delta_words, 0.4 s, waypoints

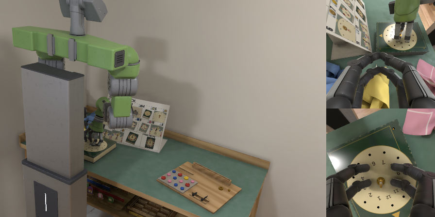R -339 966 1725, -26 94 -23, -66 0 75, 39, tips 18 -27 131, 18 27 131, -18 28 131, -18 -27 131. L -426 877 1902, 62 71 -35, -49 0 -87, 0, tips 18 3 146, 18 -6 146, -18 -5 146, -18 5 146. Base. Camera 1816, 4 37 93, 100 -9 0

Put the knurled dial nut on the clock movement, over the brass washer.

R right 32 up 42 near 5 tipaway 1 tipright 1 open 1t500500500i500500500m500501500r500499500 L right 0t500472481i500540469m500539470r500461470 B500500500
